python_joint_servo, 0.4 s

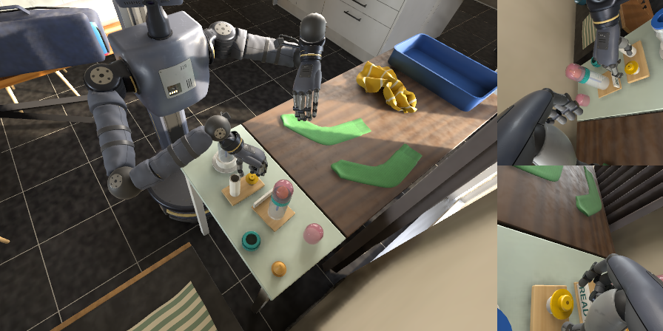R joints 69 21 -63 108 51 -82 18, 527 20 74, 19 -12 -97, 59 81 2, 36, tips 15 12 124, 15 82 126, 6 44 74, -10 41 66, -21 39 60. L joints 76 48 -33 108 83 -97 -17, 520 224 252, 30 16 -94, -47 88 0, 73, tips 15 -3 124, 21 -90 126, 4 -91 125, -12 -91 122, -28 -93 108. Torso joints 551. Base. Camera 868 -313 825, -41 38 -83, 62 78 5
right.servo_j([1.209, 0.371, -1.102, 1.882, 0.888, -1.431, 0.306])
right.gripper.move(0.036)
right.move_thumb(0.015, 0.012, 0.124)
right.move_index(0.015, 0.082, 0.126)
right.move_middle(0.006, 0.044, 0.074)
right.move_ring(-0.010, 0.041, 0.066)
right.move_little(-0.021, 0.039, 0.060)
left.servo_j([1.333, 0.832, -0.584, 1.892, 1.440, -1.696, -0.297])
left.gripper.move(0.073)
left.move_thumb(0.015, -0.003, 0.124)
left.move_index(0.021, -0.090, 0.126)
left.move_middle(0.004, -0.091, 0.125)
left.move_ring(-0.012, -0.091, 0.122)
left.move_little(-0.028, -0.093, 0.108)
torso.move(0.551)
base.move(0.000, 0.000, 0.000)

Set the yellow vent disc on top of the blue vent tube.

right.servo_j([1.155, 0.384, -1.132, 1.884, 0.834, -1.384, 0.304])
right.move_thumb(0.015, 0.011, 0.124)
right.move_index(0.015, 0.083, 0.126)
left.move_ring(-0.013, -0.091, 0.122)
left.move_little(-0.028, -0.093, 0.107)
